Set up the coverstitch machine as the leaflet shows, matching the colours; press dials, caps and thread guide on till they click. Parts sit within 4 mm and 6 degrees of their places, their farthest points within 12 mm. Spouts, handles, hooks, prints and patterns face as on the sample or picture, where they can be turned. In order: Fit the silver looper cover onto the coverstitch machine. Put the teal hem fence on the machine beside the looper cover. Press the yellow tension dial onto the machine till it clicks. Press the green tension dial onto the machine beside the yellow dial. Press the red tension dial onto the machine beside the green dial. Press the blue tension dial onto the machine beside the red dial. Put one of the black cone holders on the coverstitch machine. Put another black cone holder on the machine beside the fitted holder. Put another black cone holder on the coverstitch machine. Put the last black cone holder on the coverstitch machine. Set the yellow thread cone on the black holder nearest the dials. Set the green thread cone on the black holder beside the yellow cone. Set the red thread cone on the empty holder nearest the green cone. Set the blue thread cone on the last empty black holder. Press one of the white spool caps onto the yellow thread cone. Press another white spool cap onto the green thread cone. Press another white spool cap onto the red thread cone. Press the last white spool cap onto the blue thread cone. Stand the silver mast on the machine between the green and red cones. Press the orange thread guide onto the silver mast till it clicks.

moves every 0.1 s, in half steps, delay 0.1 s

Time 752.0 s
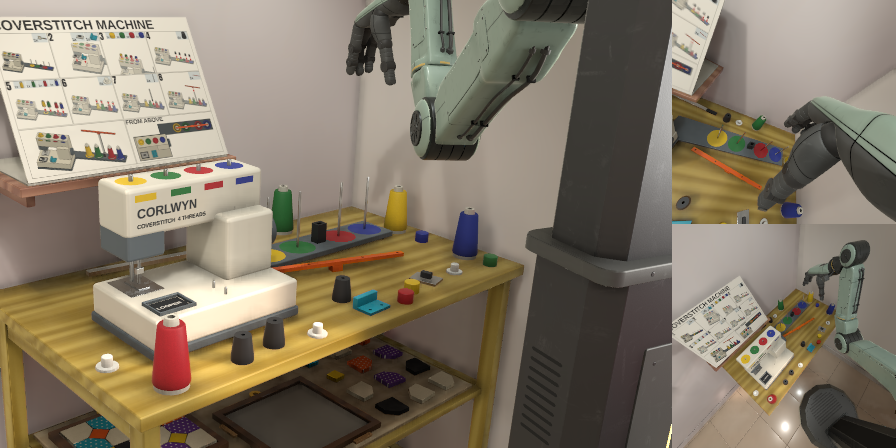C518 R521548634500600500452500588115t519487648i527625649m505626650r484626645e549560560

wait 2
Ri501500500m501500500r500488501
Ri502500500m502500500r500451492
Ri503500500m502500500r502430465
Rm502500500r503441438
Rr503473445
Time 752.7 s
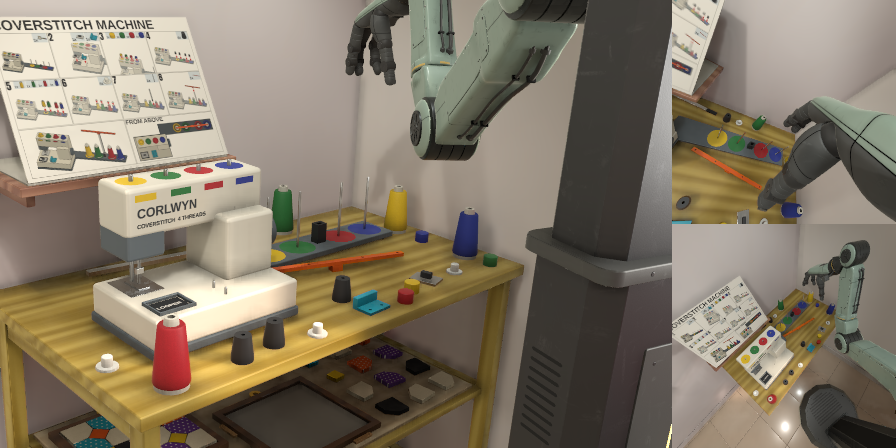C518 R521548634500600500452500588115t519487648i530625649m507626650r484562623e549560560

Rr501495471
Rr500500491
Ri500499500
R503508499500502500500t500504501i500494501m500496500r500500499
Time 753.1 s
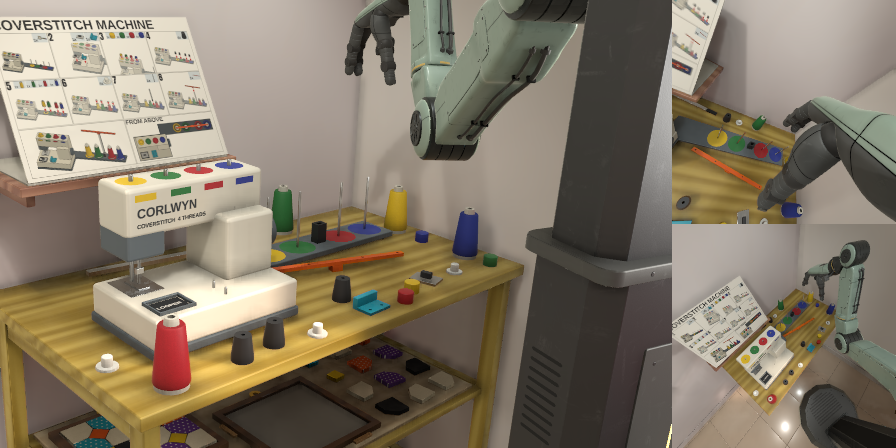C518 R521548634500600500452500588115t519487647i530625649m508626650r486548581e549560560

R510522499500508500500t500507501i500491501m500493500
R517540498502512501500t500510501i500489500m500490500
R522554498502516501500t500510500i500490500m500490500
R526568498500522500500t500510500i500490500m500489500
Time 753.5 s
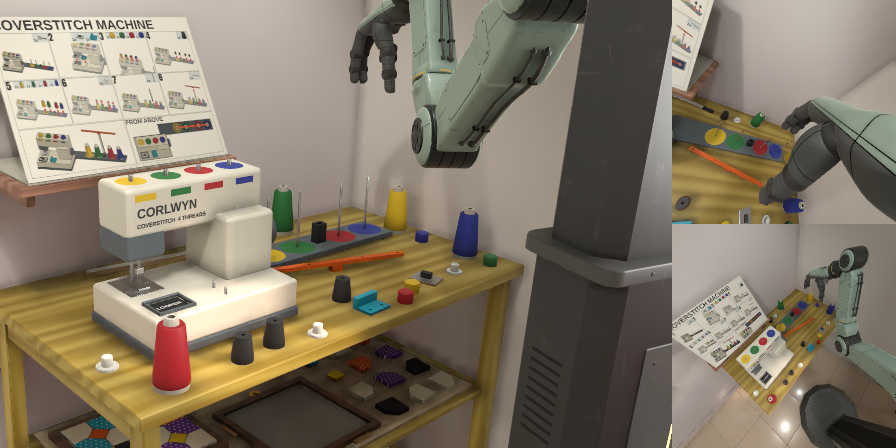C518 R523553633500600500457499590103t520494649i530615650m508619650r486548580e550564556

R529576497502524501500t500510500i500490500m500489500
R531580497503524499500t500510500i500489500m500489500
R531582497503526499500t500511500i500489500m500489500
R531582497503526499500t500511500i500489500m500489500
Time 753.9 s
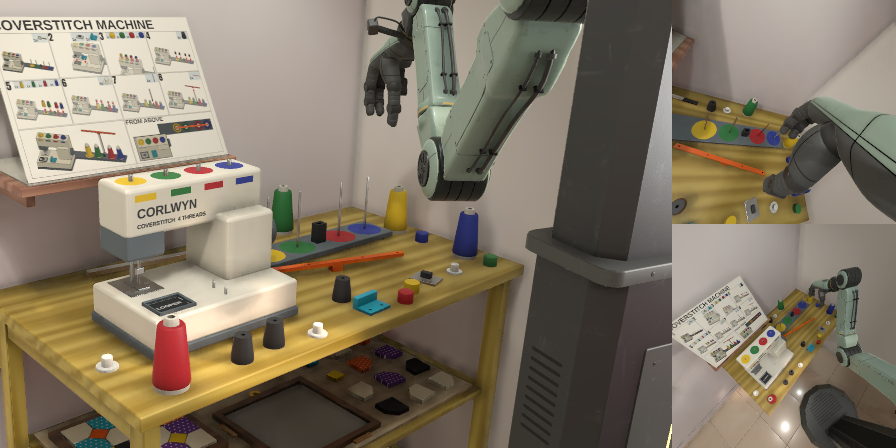C518 R530572633499600501476499597074t520509649i530600650m508603650r486548580e553577543

R531580497503524499500t500510500i500489500m500489500
R531580497503524499500t500510500i500489500m500489500
R531582497502526501500t500509500i500489500m500489500
R531582497502526501500t500510500i500495500m500489500
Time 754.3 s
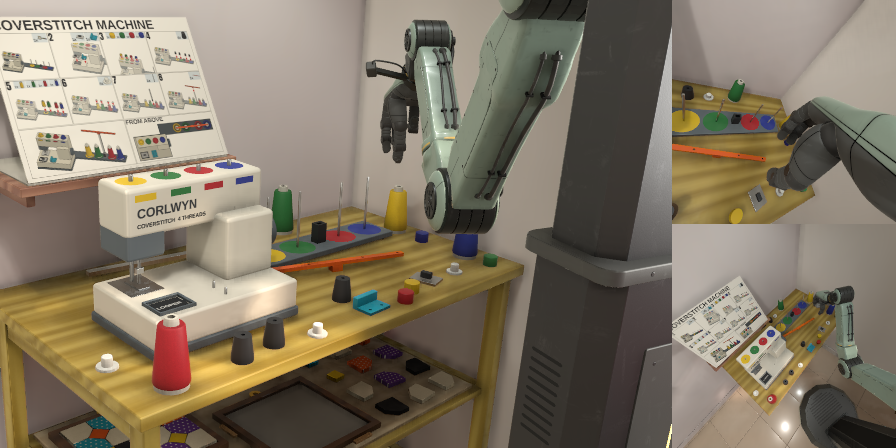C518 R537588632500600503492497600050t520520649i530587650m508590650r486548580e555584534

R531580497503524499500t500510500i500495500m500495500
R531580497504524497500t500508500i500497500m500495500
R531580497503526499500t500502499i500495499m500497499
R531580497503526499500t501511497i500492498m500491498r500501497
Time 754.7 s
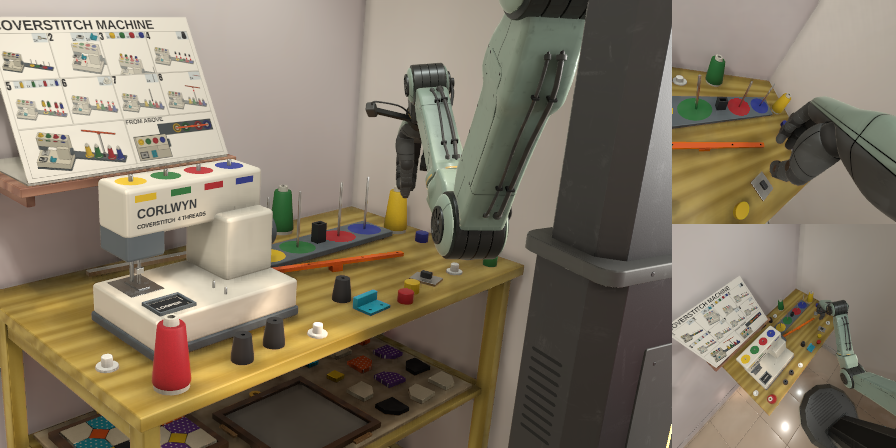C518 R544606632500600504512496599030t520532649i530580650m508581650r486548580e557589523

R531582497501524498500t500502500i501500500m500499500r500501500
R530582496501524498500t500505500i500499500m500499500r500500499
R529580497503526499500t499495501i500504501m500503501r500499502
R527574496503522499500t499497501
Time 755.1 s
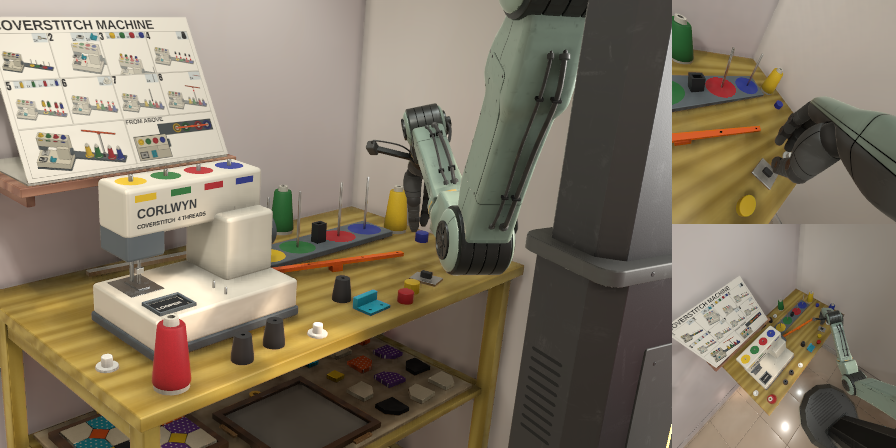C518 R552626631502600505534495594020t520537648i531576649m508576649r486549578e558593515

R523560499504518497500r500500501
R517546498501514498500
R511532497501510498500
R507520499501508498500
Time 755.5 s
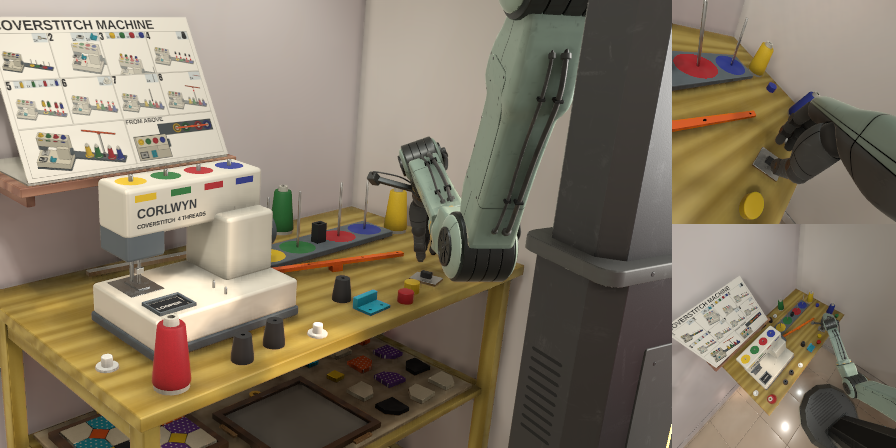C518 R557639631503600506545494589025t519534649i531578650m508578650r486548580e558593514

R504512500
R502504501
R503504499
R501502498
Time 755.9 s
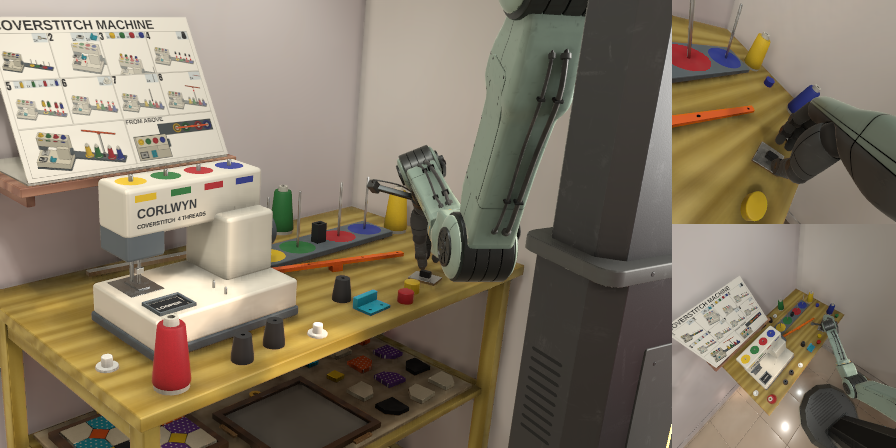C518 R557641631504600506548493588025t519534649i531578650m508578650r486548580e558593514

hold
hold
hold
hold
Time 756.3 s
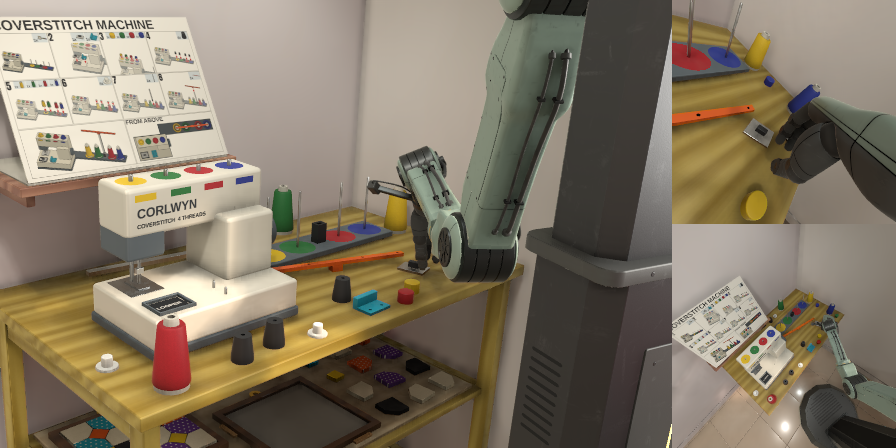C518 R558641630504600506548493588025t519534649i531578650m508578650r486548580e558594514

R499500502
R497500510
R493498521
R489498533
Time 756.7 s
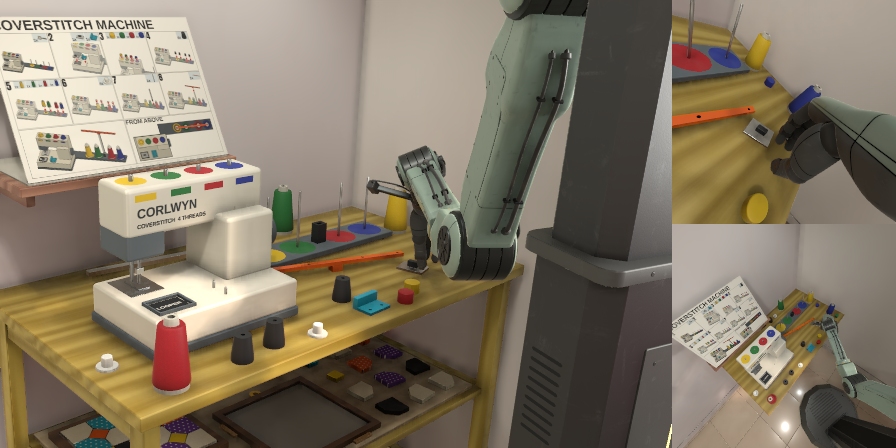C518 R557641633504600506548493588025t519534649i531578650m508578650r486548580e558593516

R486500542
R486500542
R489498537502500501500
R492498527
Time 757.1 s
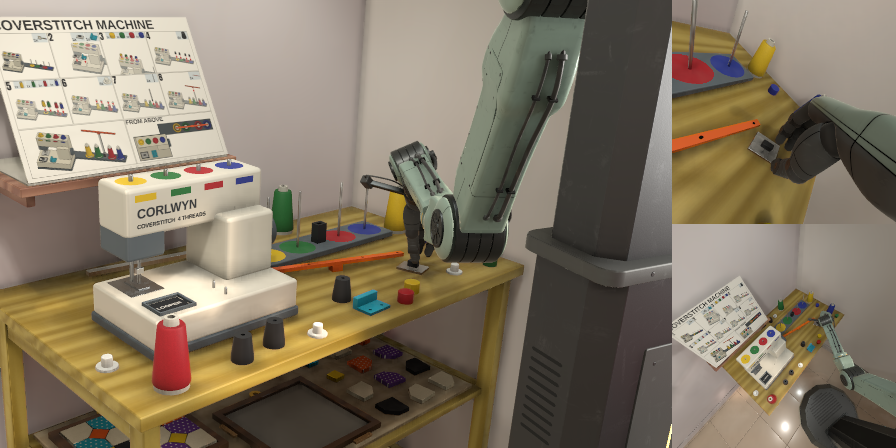C518 R554641641504600506548493588025t519534649i531578650m508578650r486548580e556590523

R494498519
R496500511
R496500507
hold
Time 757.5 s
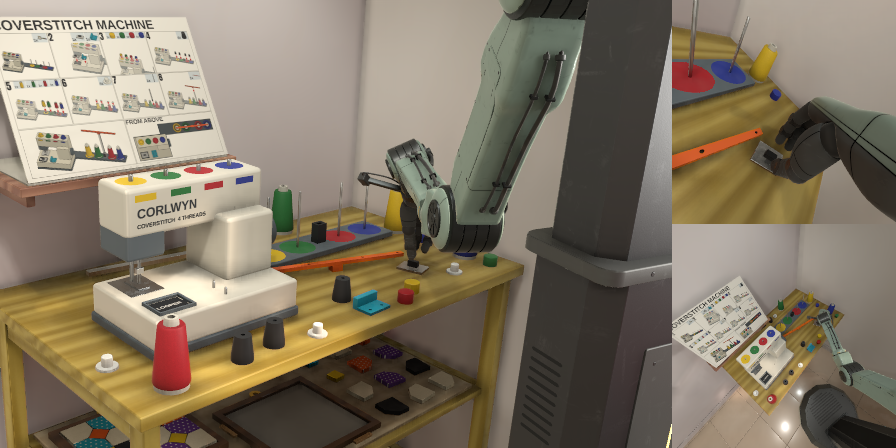C518 R553642645503600506548493588025t519534649i531578650m508578650r486548580e555587528

hold
hold
R497500505500498500500
R494502511
R495506509
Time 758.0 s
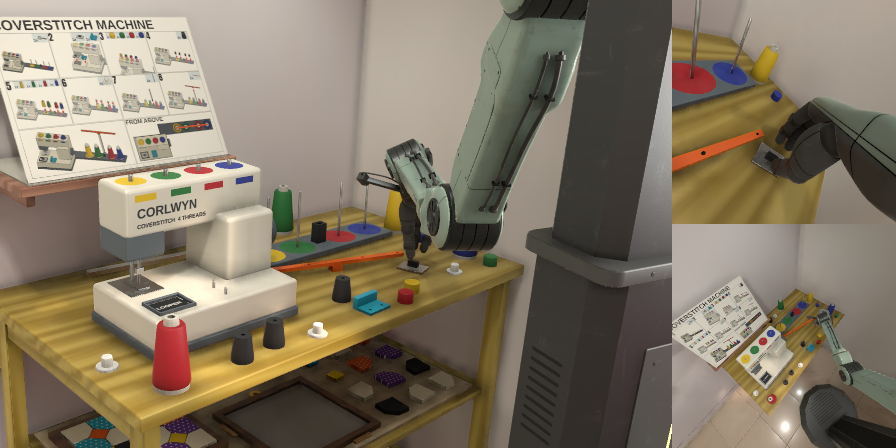C518 R552641646503600506547493588025t519534649i531578650m508578650r486548580e555587528

R498514504
R499518502
R500520500
R500520500
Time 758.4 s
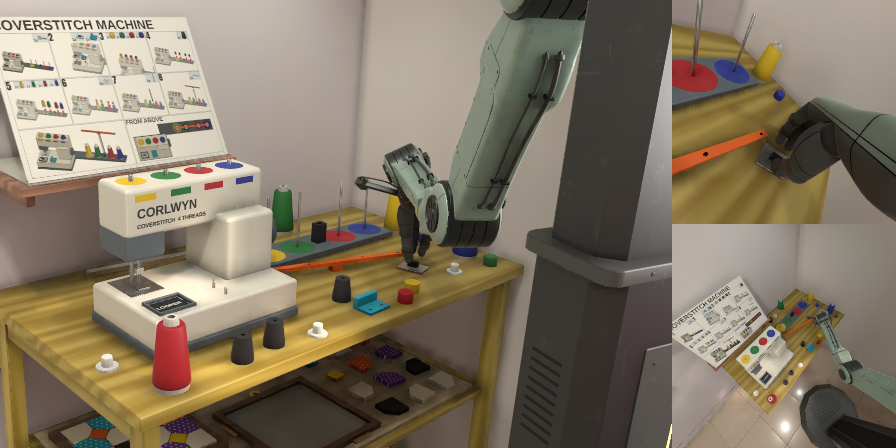C518 R552645647503600506547493588025t519534649i531578650m508578650r486548580e555586530

R500516500t500503500i500498500m500499500
R500508500t500507500i500495500m500495500
R500504500
Rt500506500i500495500m500495500
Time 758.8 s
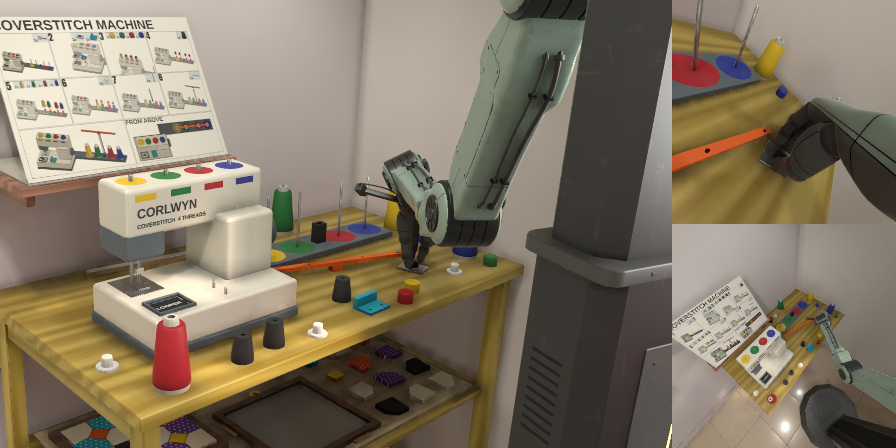C518 R552648647503600506547493588018t519538649i531575650m508575650r486548580e555586530

Rt500505500i500495500m500495500
Rt500505500i500495500m500495500
Rt500501500i500495500m500495500
Rt500504498i500499499m500499499
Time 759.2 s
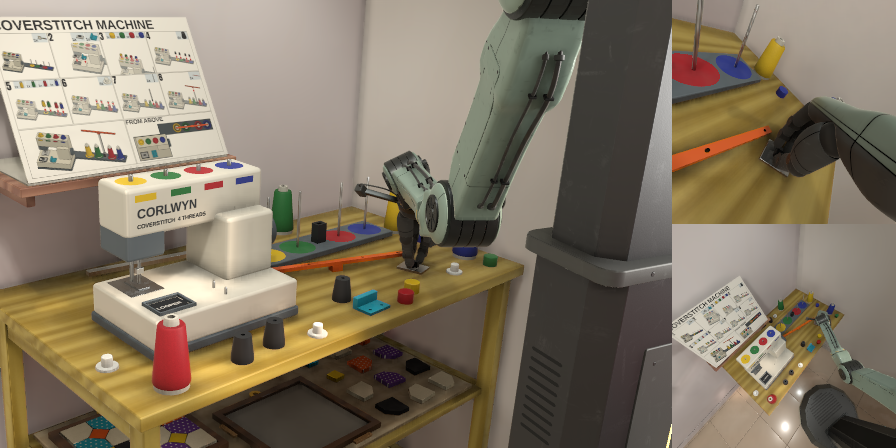C518 R552648647503600506547493588009t519542650i531570650m508570650r486548580e555586530

Rt501510496i499497498m500498498r500500498
Rt501515495i499496498m500496497r500500496
Ri499494498
Rr500500496
